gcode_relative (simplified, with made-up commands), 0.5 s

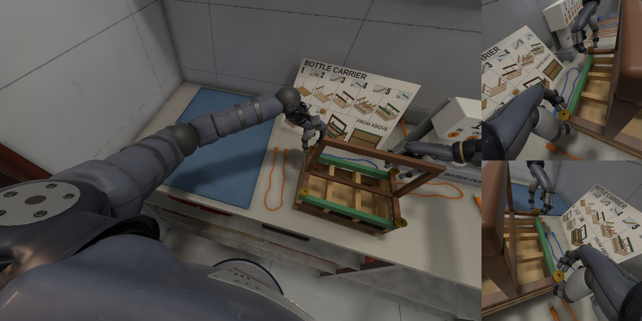R 615 -295 135, -23 16 -96, 58 81 0, 31, tips 15 23 124, 24 70 126, 6 69 125, -10 40 62, -21 39 56. L 593 -27 136, -18 -20 -96, -74 67 0, 29, tips 15 -25 124, 24 -69 125, 6 -69 125, -10 -40 61, -22 -40 55. Base. Head 25 55. Camera 116 30 643, 52 24 -82, 42 -91 0

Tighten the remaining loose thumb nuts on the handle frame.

T1 G91 G1 X-0.1 Y0.8 Z-0.2 A-0.2 B0.0 C11.9 S30.6
T1 M100 (ring) 0.2 0.0 2.8
T1 M100 (little) 0.6 -0.7 1.7
T2 G91 G1 X-0.1 Y-0.2 Z0.5 A0.0 B0.3 C10.8 S29.9
T2 M100 (ring) 0.1 -0.6 2.0
T2 M100 (little) 0.0 0.1 3.4
